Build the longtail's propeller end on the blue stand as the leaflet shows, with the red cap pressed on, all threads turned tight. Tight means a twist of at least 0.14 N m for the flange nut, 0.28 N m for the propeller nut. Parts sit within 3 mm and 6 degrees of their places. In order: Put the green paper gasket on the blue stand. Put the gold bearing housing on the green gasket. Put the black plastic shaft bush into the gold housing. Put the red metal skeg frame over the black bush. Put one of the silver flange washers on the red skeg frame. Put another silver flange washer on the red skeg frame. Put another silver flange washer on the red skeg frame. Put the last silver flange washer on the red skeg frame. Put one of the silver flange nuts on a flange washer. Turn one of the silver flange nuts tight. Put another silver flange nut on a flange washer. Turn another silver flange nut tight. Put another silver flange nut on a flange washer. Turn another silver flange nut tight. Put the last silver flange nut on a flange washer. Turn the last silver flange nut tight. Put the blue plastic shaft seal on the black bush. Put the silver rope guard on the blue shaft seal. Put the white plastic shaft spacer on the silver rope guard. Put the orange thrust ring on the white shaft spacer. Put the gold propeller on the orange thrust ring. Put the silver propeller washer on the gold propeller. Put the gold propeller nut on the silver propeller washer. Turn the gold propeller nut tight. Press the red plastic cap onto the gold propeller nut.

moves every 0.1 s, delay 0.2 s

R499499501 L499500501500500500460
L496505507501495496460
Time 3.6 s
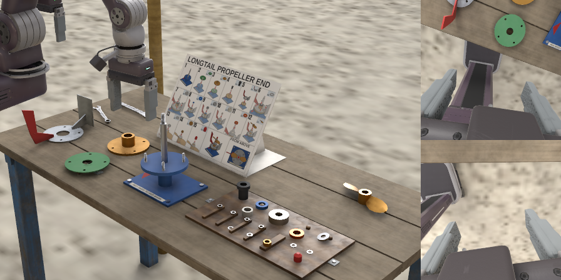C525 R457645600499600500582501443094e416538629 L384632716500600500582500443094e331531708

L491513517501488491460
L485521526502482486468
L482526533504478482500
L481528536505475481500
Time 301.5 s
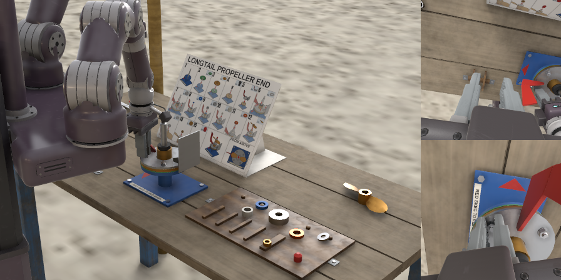C525 R454711682501600500561500579012e449598639 L442659741500600500571500430030e418554696

R500499500501502500500
hold
hold
R499499499501480500510
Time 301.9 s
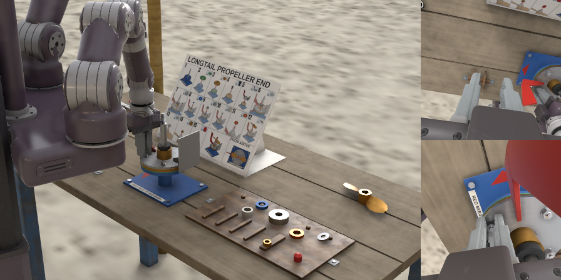C525 R454711682501600500577500564012e449598640 L442659741500600500571500430030e418554696

R498499498501461500500
R498499498500453500500
R499499496500453499500
R499499496501453499500
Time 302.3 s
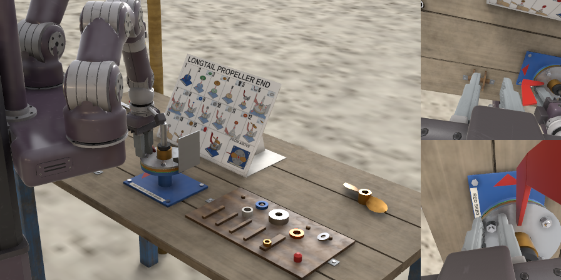C525 R454711682500600500549500587022e449598639 L442659741500600500571500430030e418554696

R499499496500456500500
R500499497500472500500
R500499499500493500478
R500500500500516500500
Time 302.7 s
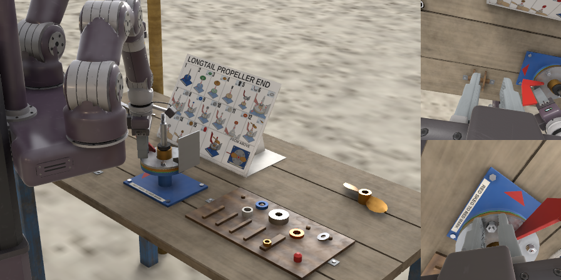C525 R454711681500600500486500599022e449597639 L442659741500600500571500430030e418554696

R500500500500533500500
R500500501501541500500
R500500501500543500500
R501500501500543500500
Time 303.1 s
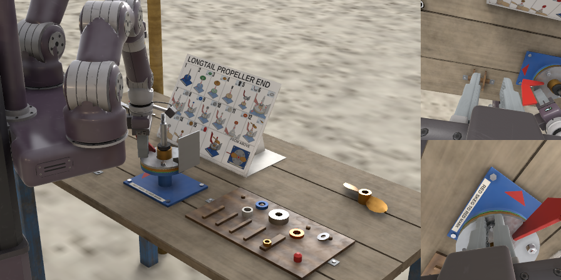C525 R454711681500600500514500599012e449597639 L442659741500600500571500430030e418554696

R501500501500539500500
R501500500501525500500
R500500500501510500500
hold
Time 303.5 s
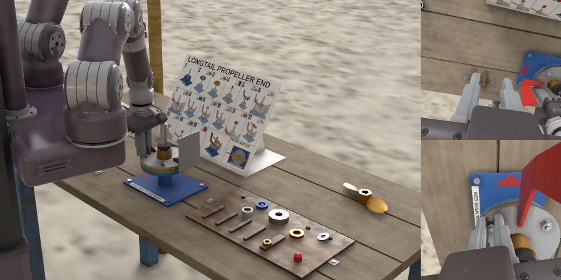C525 R454711682501600499566500575012e449598640 L442659741500600500571500430030e418554696

R500500499
R500500499500500500510
hold
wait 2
R500500499501500500500
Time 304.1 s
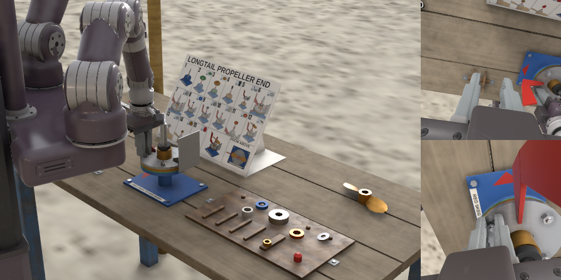C525 R454711682500600499569500572012e449598640 L442659741500600500571500430030e418554696

hold
R499499499500497500500
R499498498500480500500
R498499497500462500500
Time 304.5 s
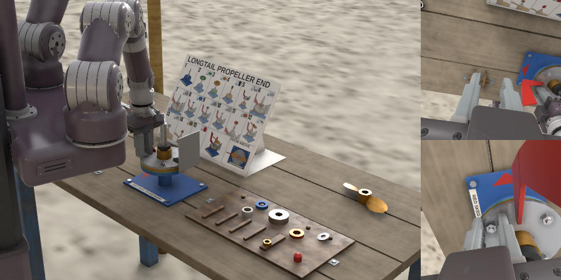C525 R454711682500600500568500574022e449598640 L442659741500600500571500430030e418554696

R499499496501453499500
R499499496501452499500
R499499497500452500500
R499499497500454500500
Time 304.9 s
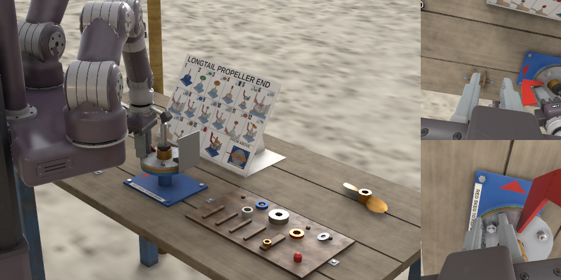C525 R454711681501600500512499599022e449597639 L442659741500600500571500430030e418554696

R500499498500471500500
R500499498500489499478
hold
hold
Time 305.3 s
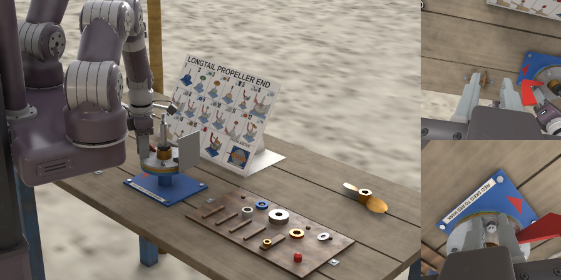C525 R454711681500600500469500595022e449597639 L442659741500600500571500430030e418554696

hold
R499499499501503500500
R499499500501514501500
R499499500500526501500
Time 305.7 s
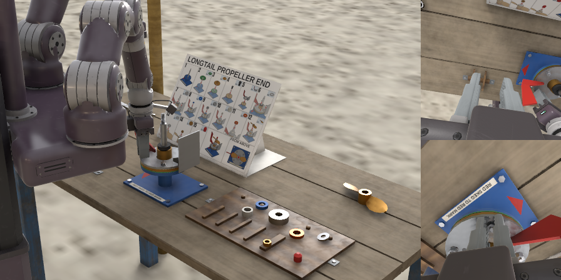C525 R454711680501600500470500595012e449597639 L442659741500600500571500430030e418554696

R500499501500533501500
R500499501500534500500
R500499501500534500500
R500499501501532500500
